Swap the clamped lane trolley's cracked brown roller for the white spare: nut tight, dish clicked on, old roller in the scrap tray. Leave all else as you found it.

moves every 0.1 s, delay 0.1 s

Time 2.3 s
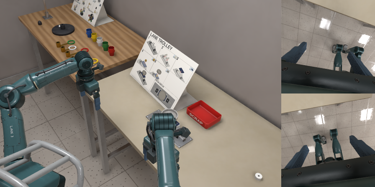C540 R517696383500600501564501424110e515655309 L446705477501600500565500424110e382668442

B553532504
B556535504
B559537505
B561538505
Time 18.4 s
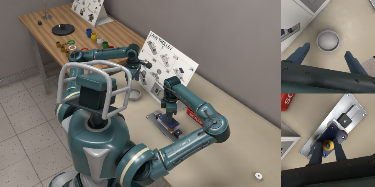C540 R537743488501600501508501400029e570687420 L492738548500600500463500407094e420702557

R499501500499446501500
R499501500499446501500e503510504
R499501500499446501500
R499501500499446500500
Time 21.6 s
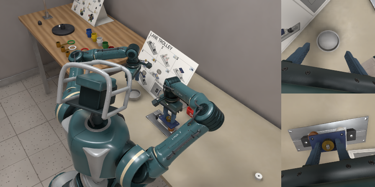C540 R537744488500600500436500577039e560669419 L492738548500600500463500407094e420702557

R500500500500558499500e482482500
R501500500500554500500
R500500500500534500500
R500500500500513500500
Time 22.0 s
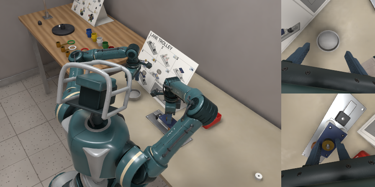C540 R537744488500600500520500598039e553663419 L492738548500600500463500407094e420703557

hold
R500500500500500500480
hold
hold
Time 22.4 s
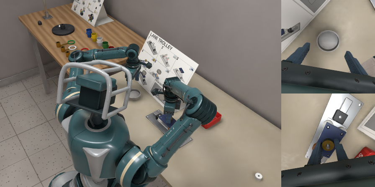C540 R537744488500600500525500597030e552662419 L492738548500600500463500407094e420703557

hold
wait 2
R500500500500476500500
R500500500500453500500
R500500500500443501500
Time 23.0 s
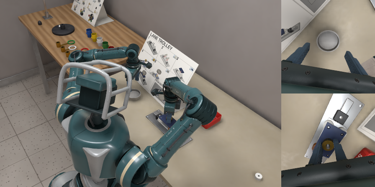C540 R537744488500600500513500599029e553663419 L492738548500600500463500407094e420703557

R500500500500443501500e515515500
R500500500500442501500
R500500500500442501500
R500500500500442501500
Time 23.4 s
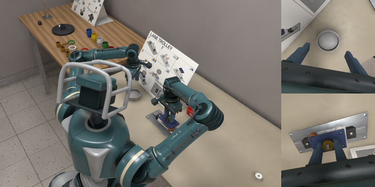C540 R537744488500600500435500576029e560670419 L492738548500600500463500407094e420702557

R500500500500442501500e510515501
R500500500500442501500
R500500500500442501500
R500500500500442501500
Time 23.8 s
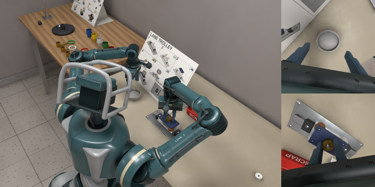C540 R537743488500600500400500503029e565676419 L492738548500600500463500407094e420703557

R499500500500443501500e507512501
R499500500500442501500
R499500500500442501500
R500500500500443501500e506513502
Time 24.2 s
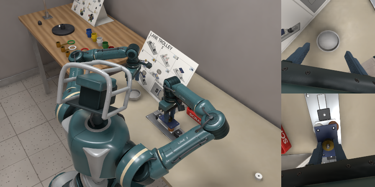C540 R537743488501600500431501428029e568682420 L492738548500600500463500407094e420703557

R499500500499443501500
R499500500499442501500
R499500500499442501500e504512503
R499500500499442501500
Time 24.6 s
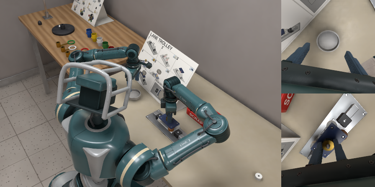C540 R537743488501600501507500400029e571688421 L492738548500600500463500407094e420703557

R499500500499442501500
R499500500499442501500e503510503
R499500500499442501500
R499500500500442501500
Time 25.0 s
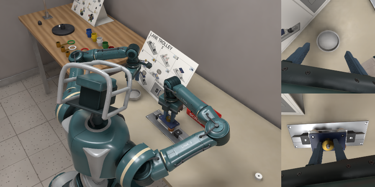C540 R537743488500600500579500438029e572693422 L492738548500600500463500407094e420703557

R499500500500446501510e502509503
R499500501500465500500
R500501500
R500501500500498500500
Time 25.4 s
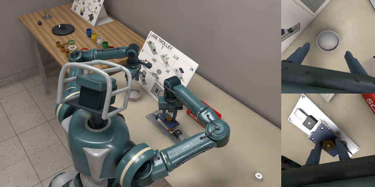C540 R537743488500600500600500504039e573696423 L492738548500600500463500407094e420702557

R500500500500504500500
R500500500500523500500
R500500500500544500500
R500500500500556500500e497488497
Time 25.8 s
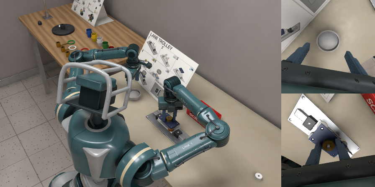C540 R537744488500600500600500493039e573696423 L492738548500600500463500407094e420703557

R500500500500558499500
R500499500500558499500
R500500500500558500500
R500500500500558500500e496488497
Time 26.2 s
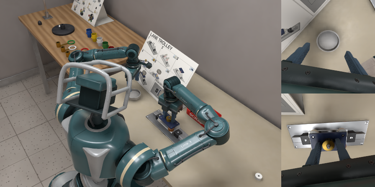C540 R537744488501600500571500430039e572691422 L492738548500600500463500407094e420703557

R500500500500558500500
R500500500500558499500
R500500500500558499500
R500500500500558499500e494486497
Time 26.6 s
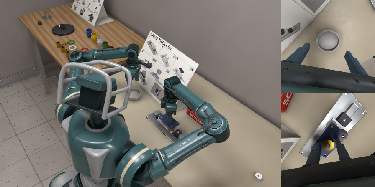C540 R537743488500600500496500400039e570687421 L492738548500600500463500407094e420703557

R500500500500558500500
R500500499500558500500
R501500499500558499500e493485497
R500500500500558499500
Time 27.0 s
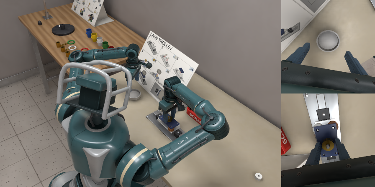C540 R537744488500600500423500436039e568682420 L492738548500600500463500407094e420703557

R500499500500558499500
R500500500500558499500e490485498
R500500500500557499500
R500500500500557500500
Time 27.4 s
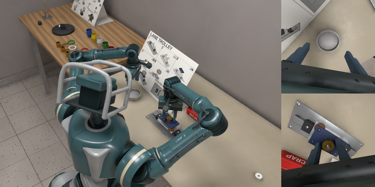C540 R537744488500600500403500525039e564675419 L492738548500600500463500407094e420703557

R500500500500558500500e487483499
R500500500500558499500
R500499500500558499500
R500500500500557499500
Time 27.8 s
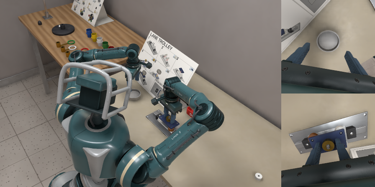C540 R537744488500600500454500589039e559668419 L492738548500600500463500407094e420702557

R501500500500554499500
R500500500500535499500
hold
hold
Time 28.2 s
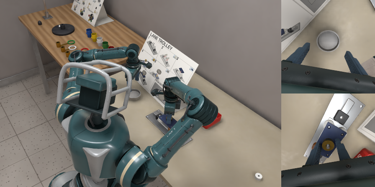C540 R537743488501600500523500597039e553663419 L492738548500600500463500407094e420703557

R500500500500500500480
hold
hold
hold
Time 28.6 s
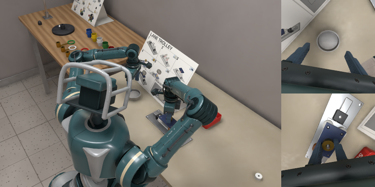C540 R537744488501600500525500597030e553662419 L492738548500600500463500407094e420703557

R500500500500496501500
R500500500500476501500
R500500500500455500500e513512499
R500500500500445500500
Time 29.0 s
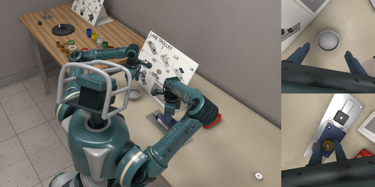C540 R537744488500600500511500599029e554664419 L492738548500600500463500407094e420703557

R500500500500443501500
R500500500500442501500e514516500
R500500500500442501500
R500500500500442501500
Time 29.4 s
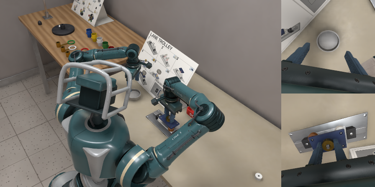C540 R537743488500600500435500576029e561670419 L492738548500600500463500407094e420703557

R500500500500442501500
R500500500500443501500e509514502
R500500500500442501500
R499500500500442501500
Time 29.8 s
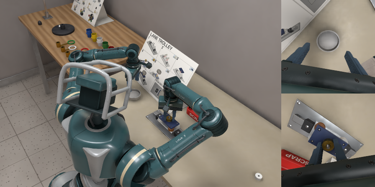C540 R537743488500600500400500503029e565677419 L492738548500600500463500407094e420703557

R499500500500442501500e507514502
R499500500500443501500
R499500500500442501500
R499500500499442501500e506512502
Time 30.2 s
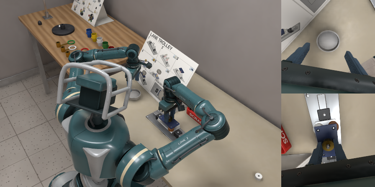C540 R537743488501600500431501428029e568683420 L492738548500600500463500407094e420703557

R499500500499442501500
R499500500499442501500
R499500500499442501500e504512503
R499500500499442501500
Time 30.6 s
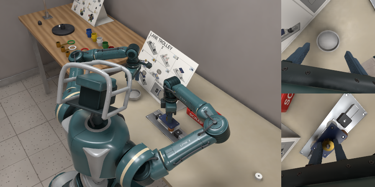C540 R537743488501600501507501400029e571688421 L492738548500600500463500407094e420703557

R499500500499442501500
R499500500499442501500e503509503
R499500500499442501500
R499500500499442500500
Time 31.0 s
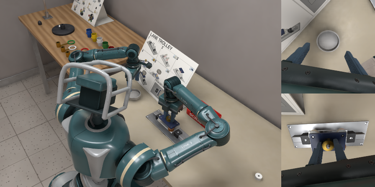C540 R537743488500600501572500430029e573693422 L492738548500600500463500407094e420702557

R499500500499446500510
R499500500500466500509e500504502
R500501500500487500500
hold
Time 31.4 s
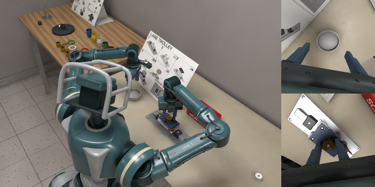C540 R537743488500600500600500504038e573697423 L492738548500600500463500407094e420703557

hold
R500500500
hold
hold
R500500500500523500500
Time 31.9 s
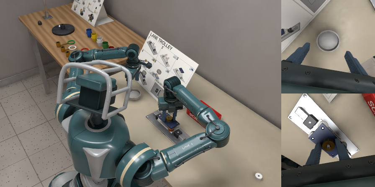C540 R537744488500600500600500506038e573696423 L492738548500600500463500407094e420703557

R500500500500546500500
R500500500500557500500e497489498
R500500500500558500500
R500499500500557499500
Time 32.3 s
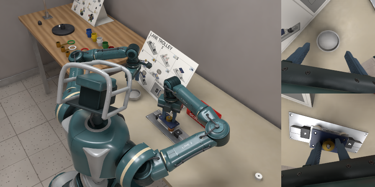C540 R537744488500600500589500455038e573694422 L492738548500600500463500407094e420703557

R500500500500558499500
R500500500500558500500e496487497
R500500500500558500500
R500500500500558500500
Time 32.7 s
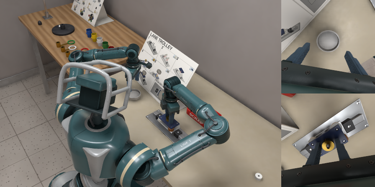C540 R537744488500600500517500401038e571689421 L492738548500600500463500407094e420702557

R500500500500558499500
R500500500500557499500e494486497
R500500500500558499500
R500500500500558500500
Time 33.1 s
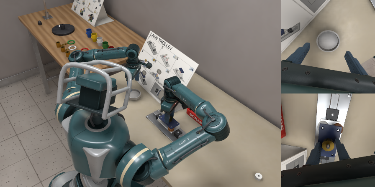C540 R537744488500600500438500422038e569684420 L492738548500600500463500407094e420703557

R500500500500558500500
R500500500500558499500e492484497
R500500500500558499500
R500500500500558499500
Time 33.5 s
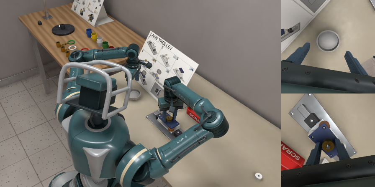C540 R537744488500600500400500494038e566679420 L492738548500600500463500407094e420702557

R500500500500557499500
R500500500500558499500e488483498
R500499500500558499500
R500499500500558500500
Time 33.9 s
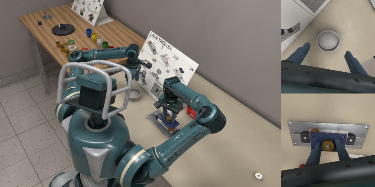C540 R537744488500600500428500570038e562672419 L492738548500600500463500407094e420702557

R500500500500558500500
R501500499500558499500e483482500
R500500500500558499500
R500500500500558499500
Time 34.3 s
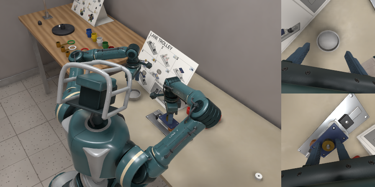C540 R537743488500600500504500600038e556666419 L492738548500600500463500407094e420702557

R500500500500554500500
R500500500500534500500
R500500500500513500500
hold
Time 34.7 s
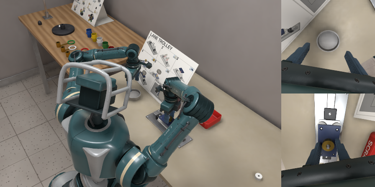C540 R537744488500600500561500579038e550660419 L492738548500600500463500407094e420702557

R501500500500500500480
hold
R500500500
hold
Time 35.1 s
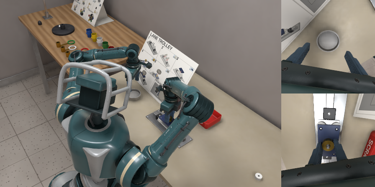C540 R537744488500600500562500579030e549660419 L492738548500600500463500407094e420702557

hold
R500498500
R500497500500496500500
R500496500500476500500
R500496500500455500500
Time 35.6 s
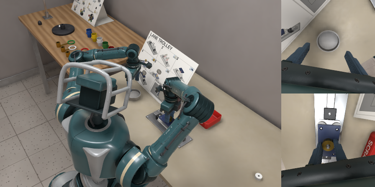C540 R537744488500600500557500582029e550660419 L492738548500600500463500407094e420703557

R499496500500445500500e516513498
R499496500500443501500e515514498
R499496500500442501500e516515498
R499496500500442501500e516516499
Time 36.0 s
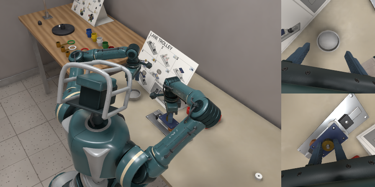C540 R537743488500600500482500598029e556665419 L492738548500600500463500407094e420703557

R499496500500442501500e514516500
R499496500500442501500e513516500
R499496499500443501500e512515500
R499496499500442501500e510515501
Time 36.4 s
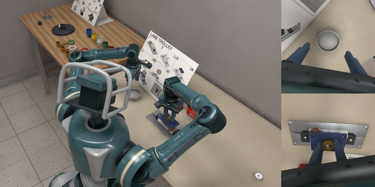C540 R537743488500600500415500553029e562672419 L492738548500600500463500407094e420703557

R499496499500442501500e509514501
R499496499500442501500e508514501
R499496499500442500500e508513502
R500497499500442500500e507513502
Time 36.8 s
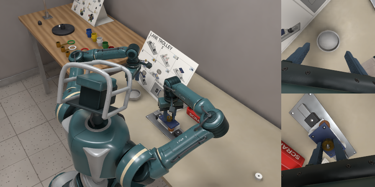C540 R537743488500600500402500483029e566679419 L492738548500600500463500407094e420703557

R500497499500442501500
R500497500499442501500
R500497500499442501500e505511503
R500497500500442501500
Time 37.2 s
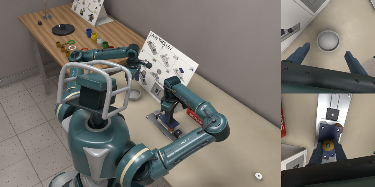C540 R537743488500600500456500410029e570685420 L492738548500600500463500407094e420703557

R500497500500442501500
R500497500500442501500e503510502
R500497500500442500500
R500497500500442500500
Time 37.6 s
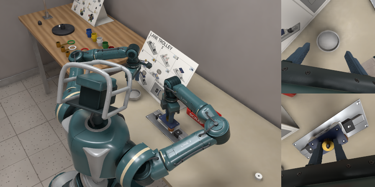C540 R537743488500600500538500407029e572690421 L492738548500600500463500407094e420702557

R500497500500442500500
R500497500500442500500e502507502
R499497501500443501500
R499497501500447501500
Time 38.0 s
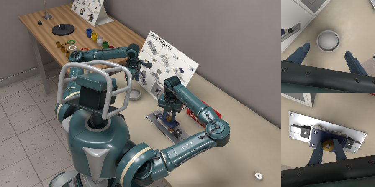C540 R537743488500600500594500466029e573695422 L492738548500600500463500407094e420702557

R499498500500465500500
hold
hold
R500501500499500500500
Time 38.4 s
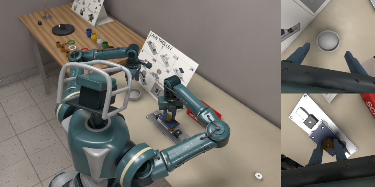C540 R537742488501600501600499506029e573697423 L492738548500600500463500407094e420702557

hold
hold
R499491500
R499482500
